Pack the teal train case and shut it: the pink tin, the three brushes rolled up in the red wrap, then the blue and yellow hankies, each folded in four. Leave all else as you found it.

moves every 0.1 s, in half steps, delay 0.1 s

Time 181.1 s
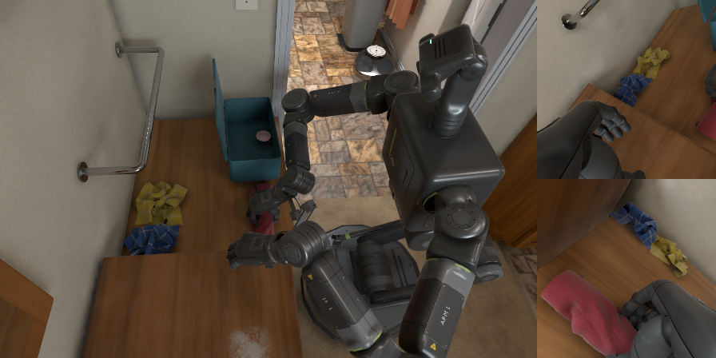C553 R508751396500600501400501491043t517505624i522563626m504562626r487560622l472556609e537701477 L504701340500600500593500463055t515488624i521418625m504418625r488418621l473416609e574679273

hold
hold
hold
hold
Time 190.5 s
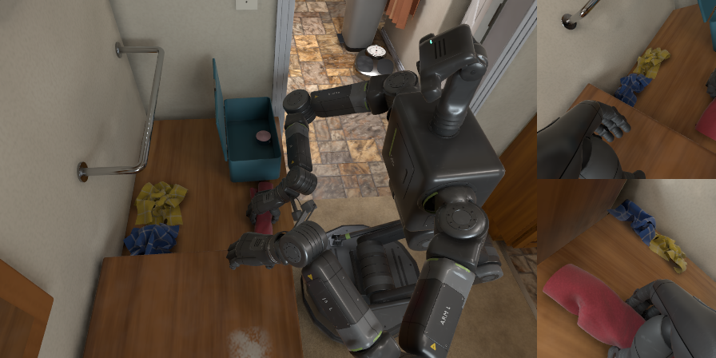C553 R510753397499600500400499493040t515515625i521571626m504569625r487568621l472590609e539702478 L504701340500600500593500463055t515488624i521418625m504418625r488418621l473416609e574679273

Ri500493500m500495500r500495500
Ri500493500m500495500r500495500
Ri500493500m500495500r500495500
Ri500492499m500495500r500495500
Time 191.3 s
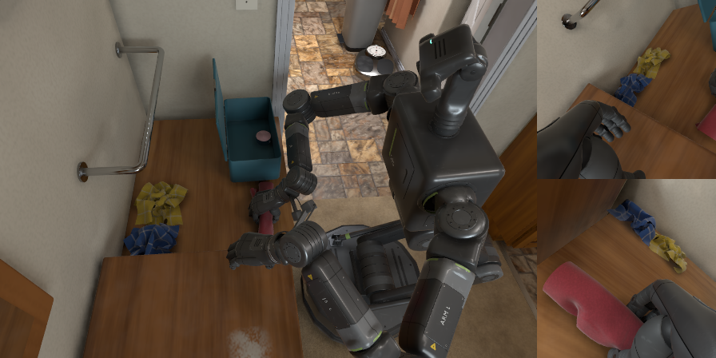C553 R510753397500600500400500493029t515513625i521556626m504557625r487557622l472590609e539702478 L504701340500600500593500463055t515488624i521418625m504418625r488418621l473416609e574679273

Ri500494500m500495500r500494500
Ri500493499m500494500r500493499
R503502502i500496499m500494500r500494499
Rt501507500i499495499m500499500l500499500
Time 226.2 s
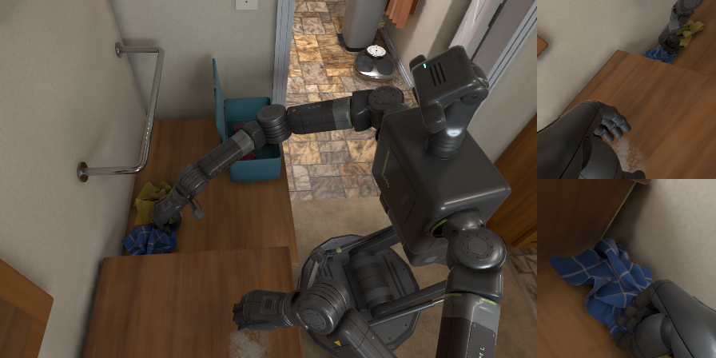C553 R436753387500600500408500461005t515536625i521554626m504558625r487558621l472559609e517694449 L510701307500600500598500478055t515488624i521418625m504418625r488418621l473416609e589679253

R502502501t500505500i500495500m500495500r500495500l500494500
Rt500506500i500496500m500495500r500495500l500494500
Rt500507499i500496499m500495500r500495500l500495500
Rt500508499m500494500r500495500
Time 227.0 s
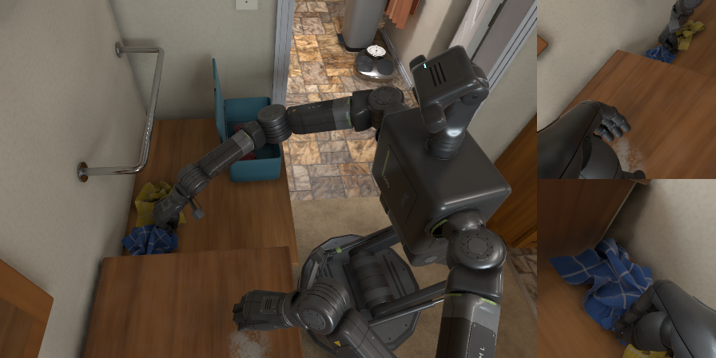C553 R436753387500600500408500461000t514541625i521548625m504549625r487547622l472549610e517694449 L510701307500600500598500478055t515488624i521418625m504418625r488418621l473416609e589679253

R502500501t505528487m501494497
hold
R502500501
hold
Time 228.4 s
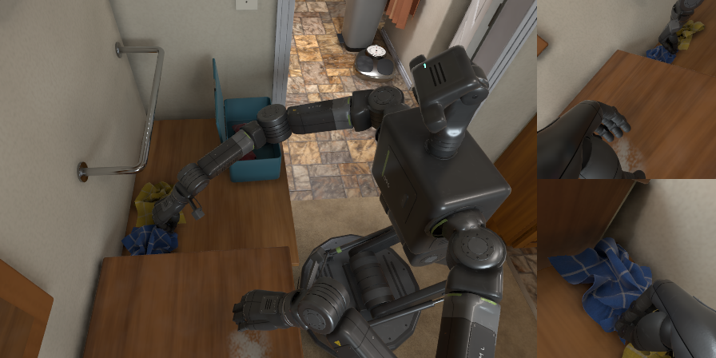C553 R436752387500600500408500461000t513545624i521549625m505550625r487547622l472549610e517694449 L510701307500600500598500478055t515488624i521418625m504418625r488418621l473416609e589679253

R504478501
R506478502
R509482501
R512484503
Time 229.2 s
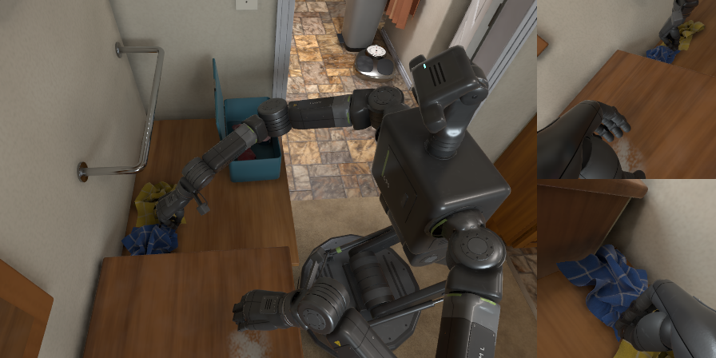C553 R442746388500600500408500461000t513544624i521550625m505550625r487548622l472550609e517692455 L510701307500600500598500478055t515488624i521418625m504418625r488418621l473416609e589679253

R543488508m499500500
R542490506500500500500
R535490505
R521494505t501503499
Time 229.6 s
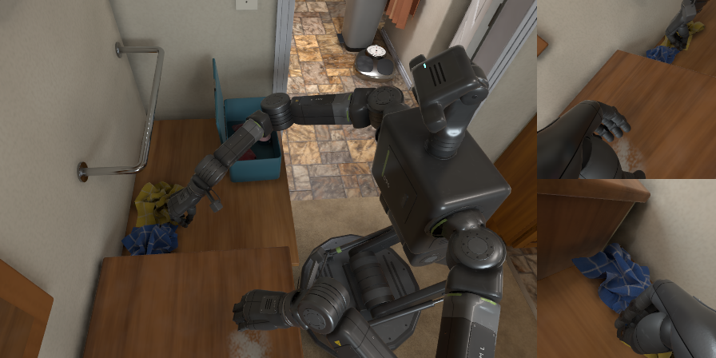C553 R450744389500600500408500461000t514543624i522551626m503550625r487551622l472553610e519693462 L510701307500600500598500478055t515488624i521418625m504418625r488418621l473416609e589679253

hold
hold
hold
Rm501499500
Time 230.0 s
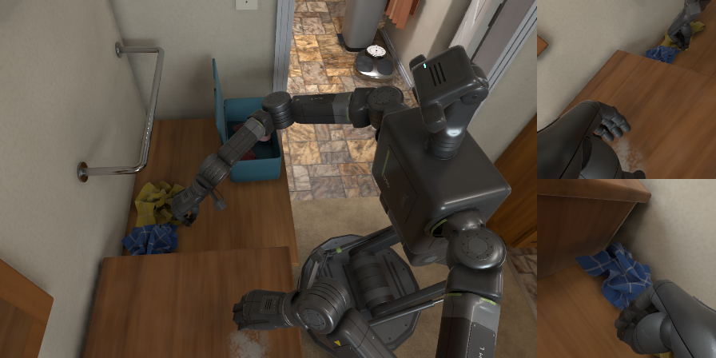C553 R452744389500600500408500461000t514543624i522551626m503550625r487551622l472553610e520693464 L510701307500600500598500478055t515488624i521418625m504418625r488418621l473416609e589679253

hold
hold
hold
Rm500499499
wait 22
R497498501498500503500
R491498499498500506500t500498500i500503501m500504501r500505501l499504501
R488496499498500506500t500484501i501516502m499517502r500512501l498516502
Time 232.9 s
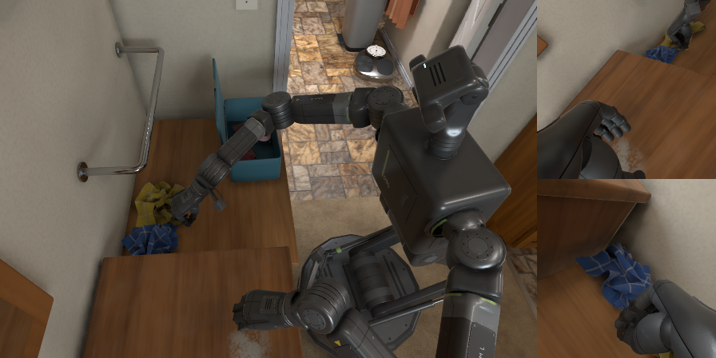C553 R451744389499600500408499461000t514543624i522551626m504550625r487551622l472553610e520693464 L510701307500600500598500478055t515488624i521418625m504418625r488418621l473416609e589679253

R487496498498500506500t500472501i501530502m500528501r500528500l500526501
R484496499497502508500t500471500i500525500m500527499
R482496498496500509500t501481499i498515498r501515499e498498496
R481496496496500509500t501492499r500508499l502507498
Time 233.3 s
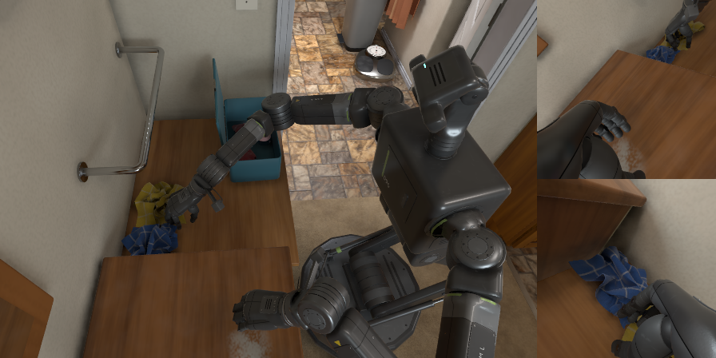C553 R448744389495600498408494461040t514519625i523574630m504575626r487574622l471576611e520694463 L510701307500600500598500478055t515488624i521418625m504418625r488418621l473416609e589679253

R479494498496500509500i499505498l501505498
R481496496494500508500i500504498
R481496496495500511500
R481496496495500511500t500501500l500501500
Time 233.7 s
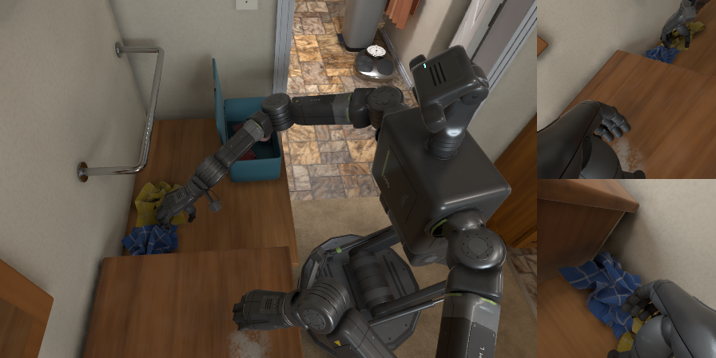C553 R443743388488599495409488461055t515511624i521580626m504582625r487582621l473583609e520694462 L510701307500600500598500478055t515488624i521418625m504418625r488418621l473416609e589679253

R482496498495500511500i500501500
R481498499495500511500
R483498500495500511500
R484498499495502511500
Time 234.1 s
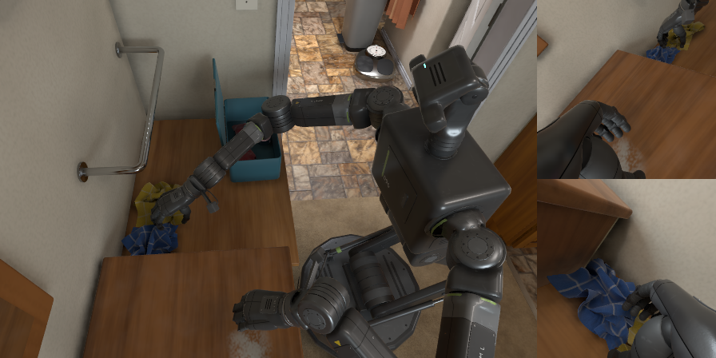C553 R439743387481598492410479462055t515512624i521582625m504582625r487582621l473584609e520695461 L510701307500600500598500478055t515488624i521418625m504418625r488418621l473416609e589679253

R486498500495502511500
R487500501495500511500
R487502501495500514500
R489506502494500515500
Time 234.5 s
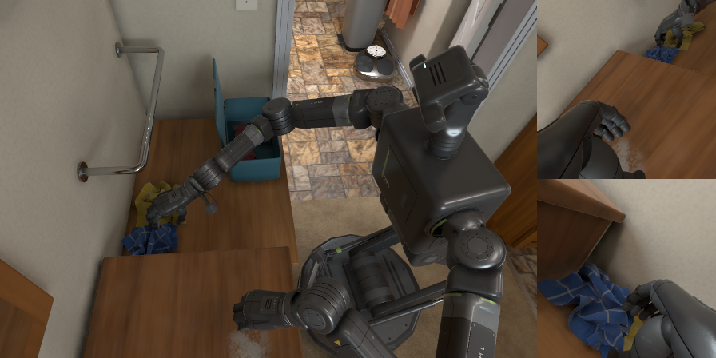C553 R435743386473596489412471463055t515512624i521582625m504582625r487582621l473584609e521697461 L510701307500600500598500478055t515488624i521418625m504418625r488418621l473416609e589679253

R491510499494500515500
R493512500494500513500
R496512499496500509500
R499510502
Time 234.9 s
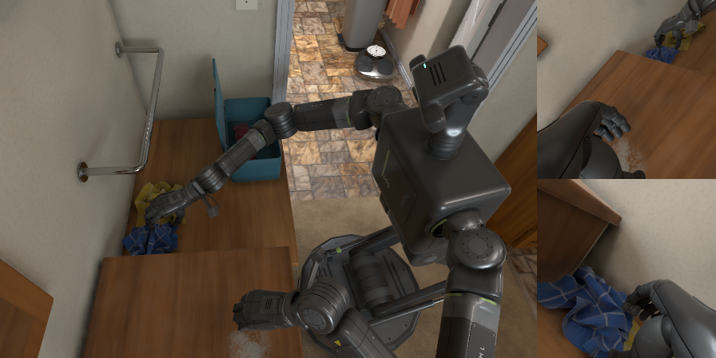C553 R432745386464592485415461464055t515512624i521582625m504582625r487582621l473584609e523702461 L510701307500600500598500478055t515488624i521418625m504418625r488418621l473416609e589679253

R502508501
R502510501
R502510501
R502508501
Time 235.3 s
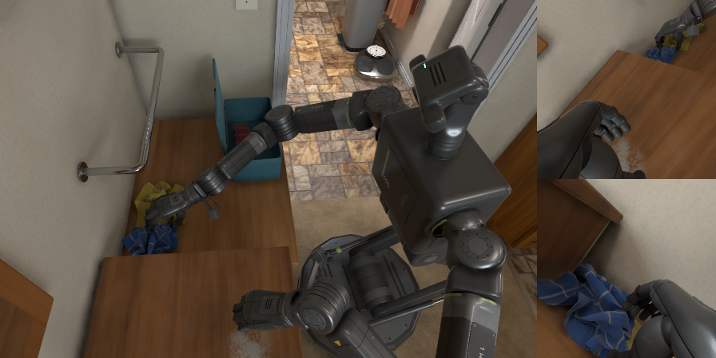C553 R432747386462591485416459465055t515512624i521582625m504582625r487582621l473584609e524704460 L510701307500600500598500478055t515488624i521418625m504418625r488418621l473416609e589679253

R502506501
hold
hold
hold
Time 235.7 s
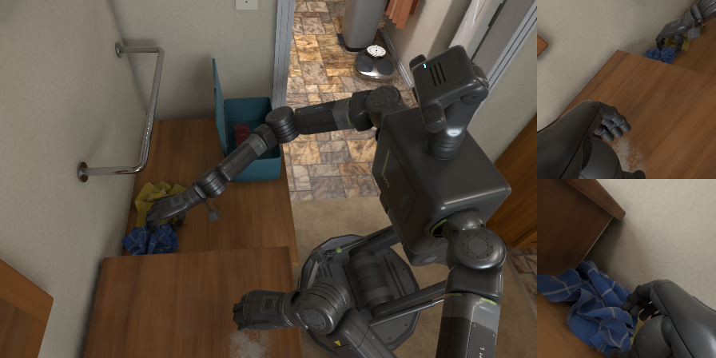C553 R432749386462591484416459465055t515512624i521582625m504582625r487582621l473584609e524705460 L510701307500600500598500478055t515488624i521418625m504418625r488418621l473416609e589679253

hold
Rt500499500
R501498503
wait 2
R505502503501500496500
R508504503503500492500
R513504502503498492500t500499500e492484504
R522502500503498492500
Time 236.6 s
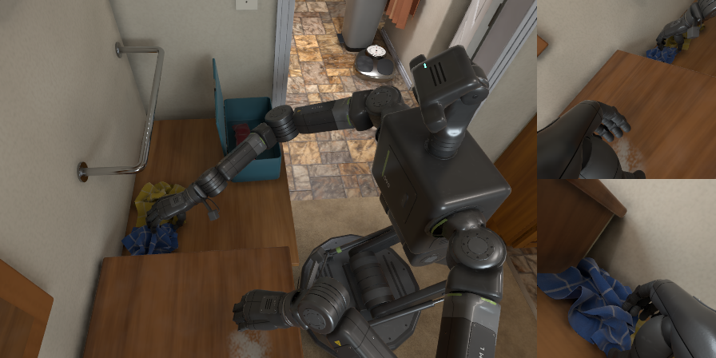C553 R433750386465593486414463464054t515513624i521582625m504582625r487582621l473584609e524704460 L510701307500600500598500478055t515488624i521418625m504418625r488418621l473416609e589679253

R528502502503500492500t501497500
R532502500503500492500t501496501
R532502500503500492500
R533502501503500492500t501495501
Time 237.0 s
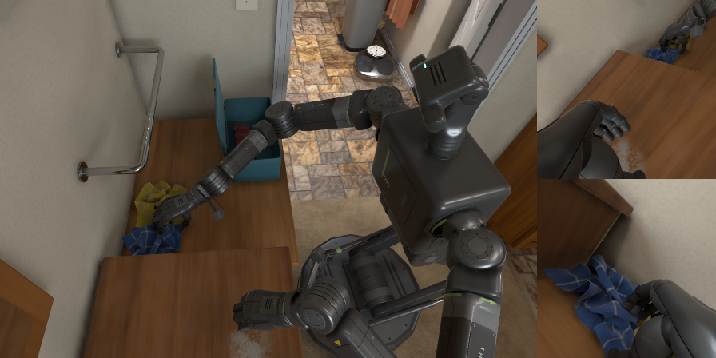C553 R438750386471595487413468463053t515514624i521582625m504582625r487582621l473584609e524702462 L510701307500600500598500478055t515488624i521418625m504418625r488418621l473416609e589679253

R533504501503500492500
R532504500503498492500
R532504500504496491500t501495500
R533504501504496491500
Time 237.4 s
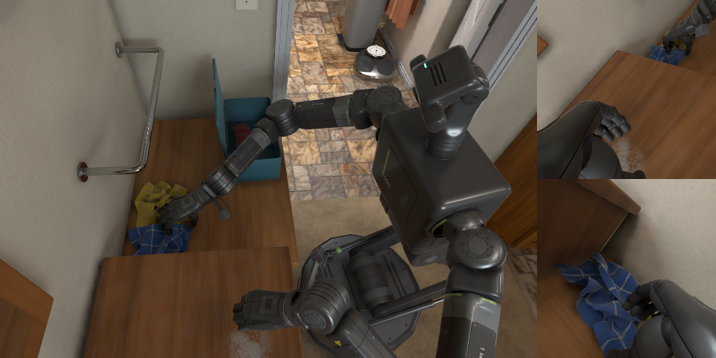C553 R445750386476596489411474462054t515513625i521582625m504582625r487582621l473584609e524702464 L510701307500600500598500478055t515488624i521418625m504418625r488418621l473416609e589679253

R532504500504496491500
R532506500504494491500
R529504500506494492500
R526504501503494492500t500496499
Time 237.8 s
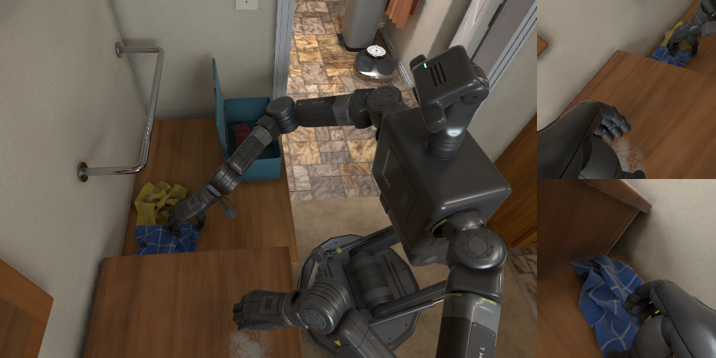C553 R451751386483598492411481458055t515512625i521582625m504582625r487582621l473584609e524700466 L510701307500600500598500478055t515488624i521418625m504418625r488418621l473416609e589679253

R521504502502496494500
R516504501503498495500
R512502501502498497500
Rt500498500
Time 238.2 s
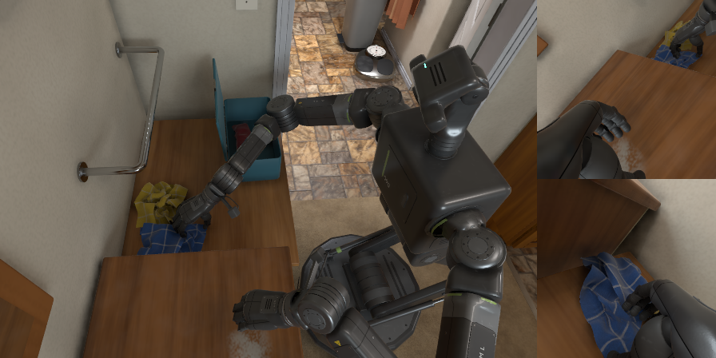C553 R455752386488599494412486455057t515510624i521582625m504582625r487582621l473584609e524700467 L510701307500600500598500478055t515488624i521418625m504418625r488418621l473416609e589679253

hold
Rt500499501
Rt500500501
R502500501498500503500
R502500501494500508500
R503498502493500514500i500499500r500498500l500498500
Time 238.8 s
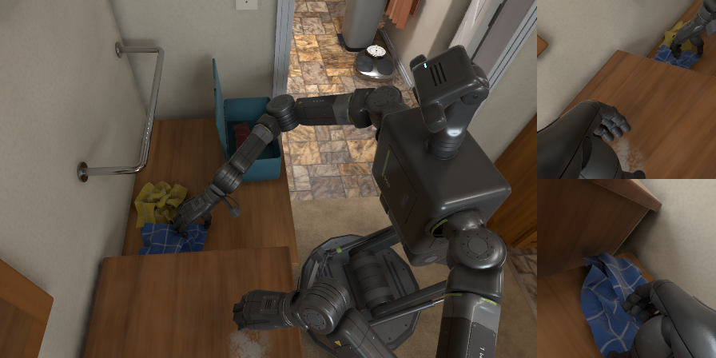C553 R455751386487599493412485455057t515510625i521582625m504582625r487582621l473584609e525699468 L510701307500600500598500478055t515488624i521418625m504418625r488418621l473416609e589679253

R506498502490502518500t500506500i500497500m500499500r500494500l500494500e516514518
R506498502489502519500t501512499i500494500m500497500l500495500
R508498503489500519500t501516499i500493500m500496500
R506498502492500519500t501510499i500494500m500495500r500496500l500497500
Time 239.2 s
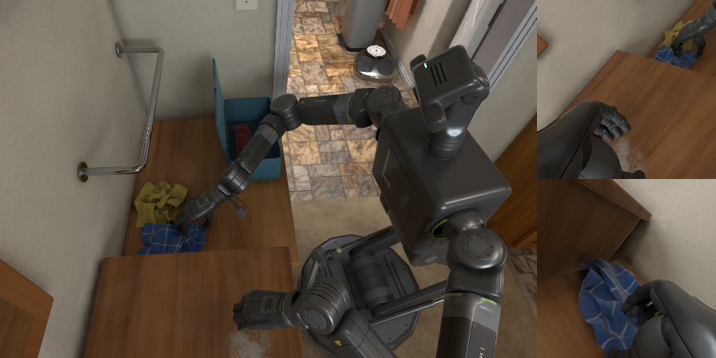C553 R456751386476596487414473457047t515517624i521578625m504581625r487577621l473579609e527702471 L510701307500600500598500478055t515488624i521418625m504418625r488418621l473416609e589679253

R505494503493500514500i500495500m500495500r500495500l500494500
R508496503t499492501i500503500m500500501r500503500l500502500
R511496502498498503500t499488501i500508500m500505500r500508500l500508500
R516496501
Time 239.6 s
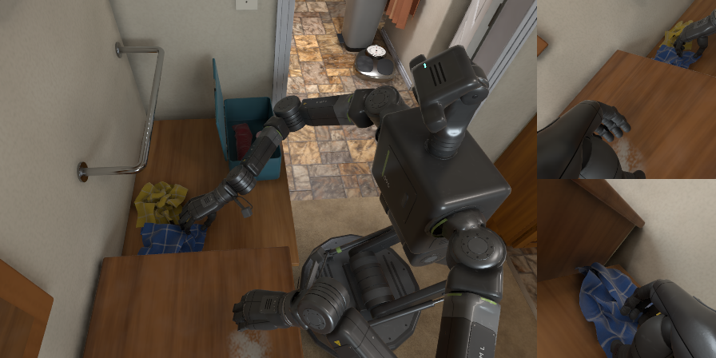C553 R457750387468593484417464458040t515521624i521575625m504577626r487576621l472577609e531706474 L510701307500600500598500478055t515488624i521418625m504418625r488418621l473416609e589679253

R524498504499498502500t500492500
R527502506t500493500
R532502507500498500500
R533502508500496500500t501493500
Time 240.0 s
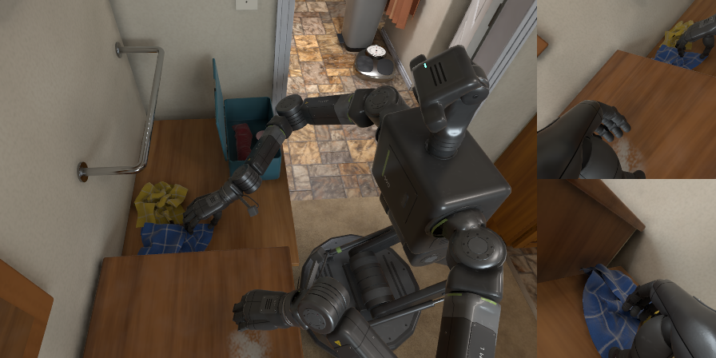C553 R461750387467593483417463457052t514514624i521581625m504582625r487582621l472584609e533706476 L510701307500600500598500478055t515488624i521418625m504418625r488418621l473416609e589679253

R533502508
R535504509501496498500t501494500
R535504509502496497500
R535506509503494495500t501494500
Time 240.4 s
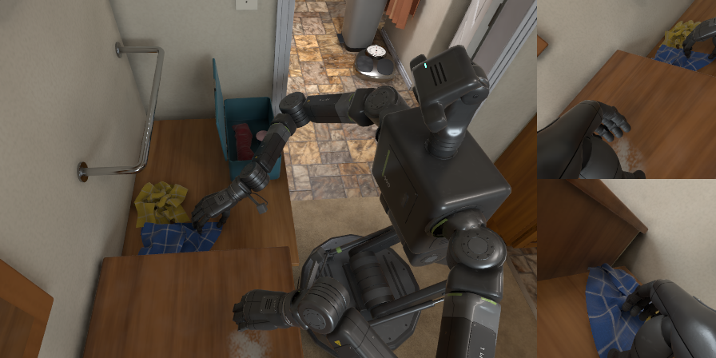C553 R468750389468593482419463455054t515512624i521581625m504582625r487582621l472584609e536707480 L510701307500600500598500478055t515488624i521418625m504418625r488418621l473416609e589679253

R537506510504494493500
R538506511506494492500
R538508511507492490500e500480517
R537508510508492488500
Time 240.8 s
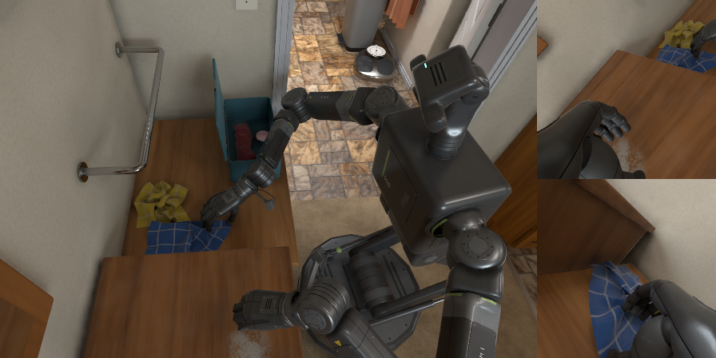C553 R475750390473595484419469450055t515512624i521581625m504582625r487582621l472584609e537705483 L510701307500600500598500478055t515488624i521418625m504418625r488418621l473416609e589679253

R534508511508494488500t500494500
R530508509504494491500
R526506508503494492500
R517506507503496495500t500495501
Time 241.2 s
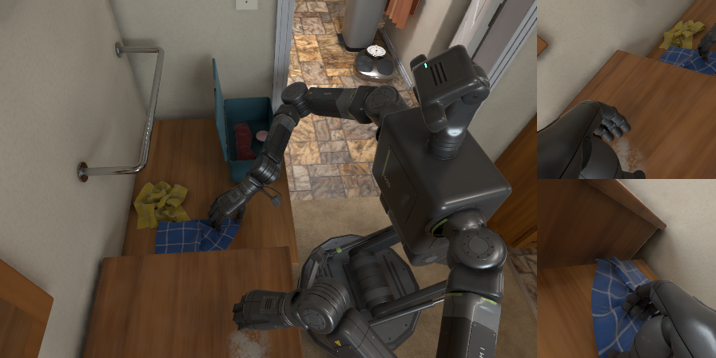C553 R481751392481597486420476445055t515512624i521581625m504582625r487582621l472584609e537701486 L510701307500600500598500478055t515488624i521418625m504418625r488418621l473416609e589679253

R509506504
hold
hold
hold
R503502502501500498500t500502500i500495500m500495500r500495500l500495500
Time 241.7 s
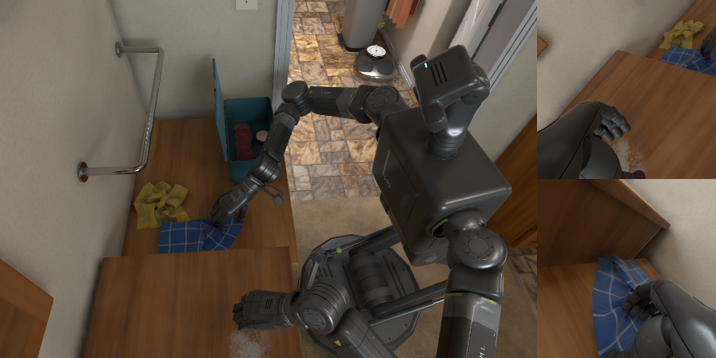C553 R483751392482598488420478444055t515512625i521581625m504582625r487582621l472584609e537700487 L510701307500600500598500478055t515488624i521418625m504418625r488418621l473416609e589679253

R503498502502498497500t500503499
R502492501502496497500i500495500m500495500r500495500l500495500
R502486501502494497500t500504500i500496500m500496500r500496500l500496500
R502486501503494495500t500504500
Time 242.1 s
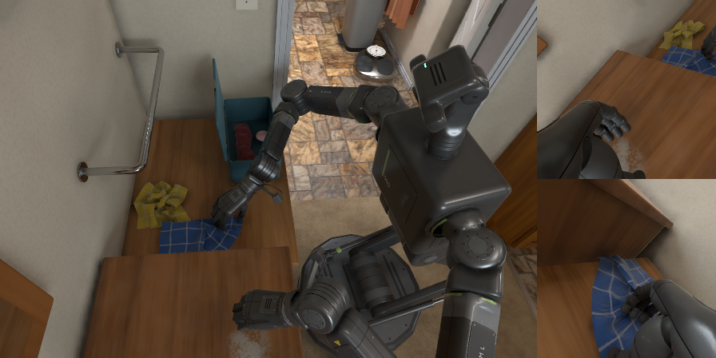C553 R483750393485598489421481442046t515515624i521576625m504577625r487577621l472579609e536699487 L510701307500600500598500478055t515488624i521418625m504418625r488418621l473416609e589679253

R503490502503494495500t500504500
R503494502504494493500t500505500i500497500m500498500r500495500l500495500
R507498504504492493500t501514498i500492499m500496499r500494500l500494500
R509500508507488493500t500502500i500499500m500499500r500499500l500499500
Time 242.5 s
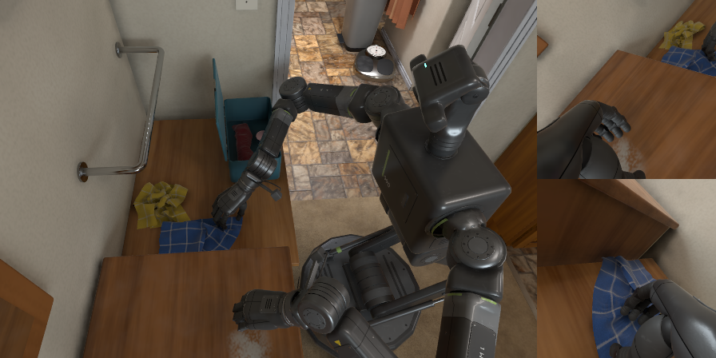C553 R484749393490599491423486438038t515520624i521573625m504574625r487572621l472574609e535696487 L510701307500600500598500478055t515488624i521418625m504418625r488418621l473416609e589679253

R509500511507486493500t500497500i500503500m500501500r500503500l500503500
R510502510508486491500
R510502510507488493500
R509504508507490493500
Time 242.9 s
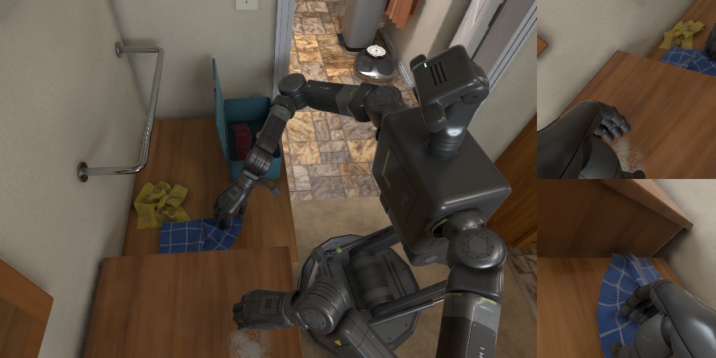C553 R486750395496600496428494431038t515520624i521574625m504574625r487574621l472576609e534693487 L510701307500600500598500478055t515488624i521418625m504418625r488418621l473416609e589679253

R507504507504492493500
R504508501503494495500
R503510499
R500510500501498498500
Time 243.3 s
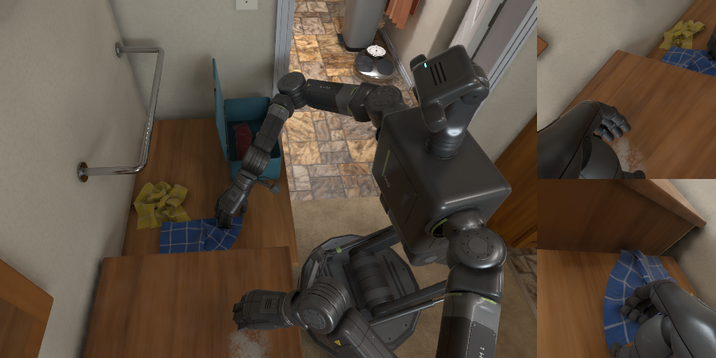C553 R487751396500600499432499427039t515520624i521574625m504574625r487574622l472576609e533692487 L510701307500600500598500478055t515488624i521418625m504418625r488418621l473416609e589679253

R502508501501498498500
R502504501
hold
R502500501
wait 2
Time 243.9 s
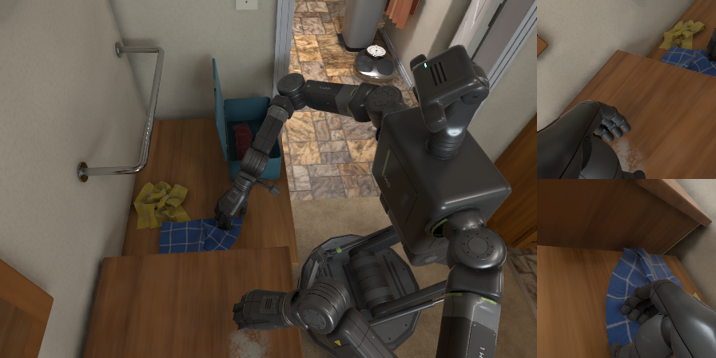C553 R487753396500600500433500426039t515520624i521574625m504574625r487574621l472576609e533693486 L510701307500600500598500478055t515488624i521418625m504418625r488418621l473416609e589679253

hold
hold
Rt500500501m500500501
R502502501
hold
R502502501m500501500
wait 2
Rt500507499i500496500m500495500r500495500l500495500
hold
R502500501i500496500m500495500r500495500l500495500
Rt500504500i500496500m500495500r500495500l500495500
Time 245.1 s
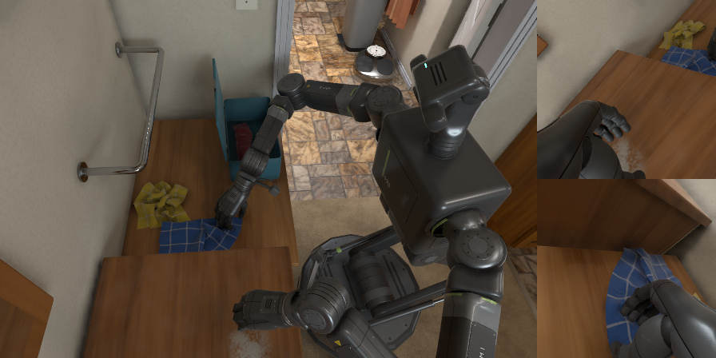C553 R487753396501600500433500426032t515524624i521571625m504570625r487571622l472572609e533693486 L510701307500600500598500478055t515488624i521418625m504418625r488418621l473416609e589679253

R502500501t500503500i500496500m500495500r500495500l500495500
Rt500503500i500496500m500495500r500495500l500495500
R502502501t500504500i500496500m500495500r500495500l500495500
Ri500496500m500495500r500495500l500495500
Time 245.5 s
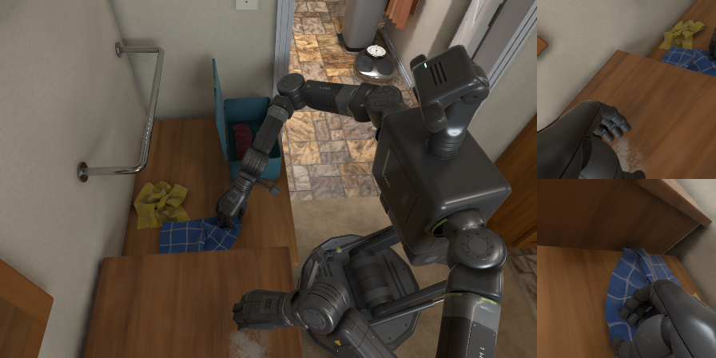C553 R487753396500600500433500426023t515527624i521567625m504565625r487565622l472566609e533693486 L510701307500600500598500478055t515488624i521418625m504418625r488418621l473416609e589679253

Rt500504500i500496500m500495500r500495500l501495500
Rt500504500i500496500m500495500r500495500l501495500
R502500501t500504500i500496500m500495500r500495500l500495500
Rt500505500i500496500m500495500r500495500l500495500
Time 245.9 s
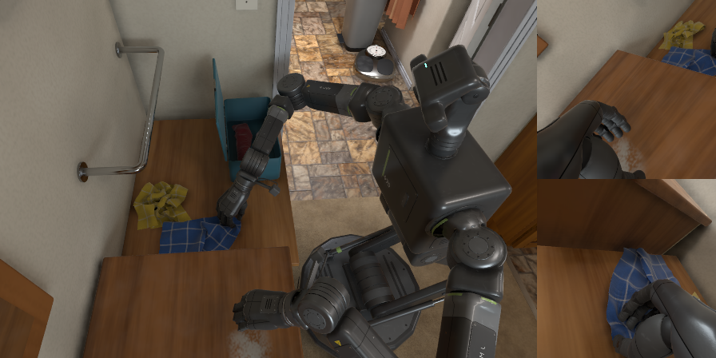C553 R487753396501600500433500426015t515531624i521562625m504559625r487559622l473560609e533693486 L510701307500600500598500478055t515488624i521418625m504418625r488418621l473416609e589679253

Rt500505500i500496500m500495500r500495500l500495500
Rt500505500i500496500m500495500r500495500l500495500
Rt500505500i500495500m500495500r500495500l500495500
Rt500505500i500495500m500495500r500495500l500495500
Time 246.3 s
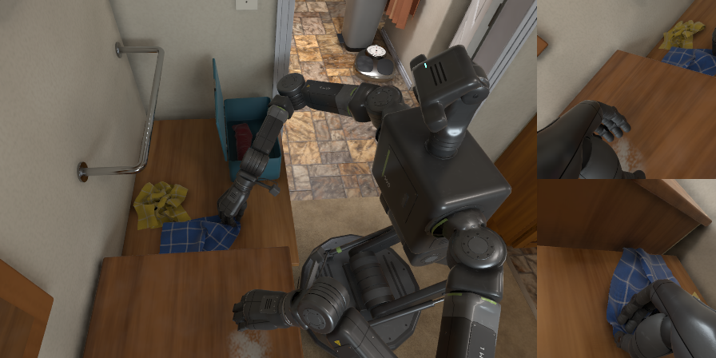C553 R487753396501600500433500426004t515536624i521557625m504553625r487553622l472554609e533693486 L510701307500600500598500478055t515488624i521418625m504418625r488418621l473416609e589679253

Rt500505500i500495500m500495500r500496500
R502502501t500507500i500494500
Rt500506500i500493499
R502502501t500506498i499496499
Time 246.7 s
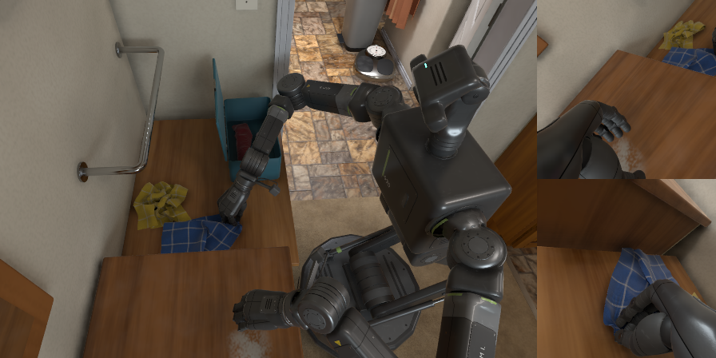C553 R487752396500600500433500426000t515537626i522554626m504549627r487548622l472549609e533693486 L510701307500600500598500478055t515488624i521418625m504418625r488418621l473416609e589679253

Rt501516494i499492497m500494497
R502502501t502526490i498489496m501492496
Rt504531487i499487494m501491495
Rt504527488
